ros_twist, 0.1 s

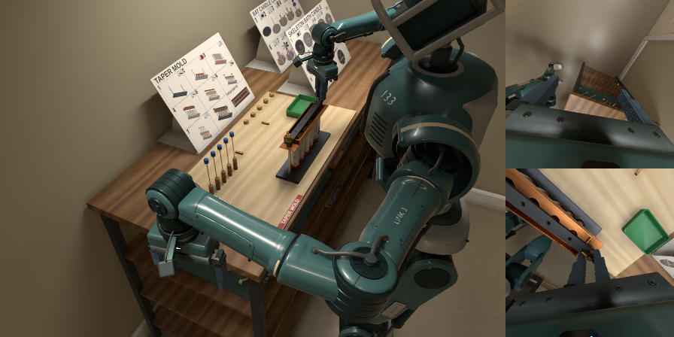R 296 -357 1038, 0 0 -100, 62 -78 0, 16. L 451 449 1108, 0 0 -100, 100 -8 0, 110. Base. Camera 202 853 1742, 21 -73 -65, -97 -23 -5

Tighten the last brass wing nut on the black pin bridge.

right_twist: {linear: {x: 0.000, y: 0.000, z: 0.000}, angular: {x: 0.00, y: 0.00, z: 0.00}}
right_gripper: {position: 0.001}
left_twist: {linear: {x: 0.000, y: 0.000, z: 0.000}, angular: {x: 0.00, y: 0.00, z: 0.00}}
left_gripper: {position: 0.110}
cmd_vel: {linear: {x: 0.000, y: 0.000}, angular: {z: 0.00}}
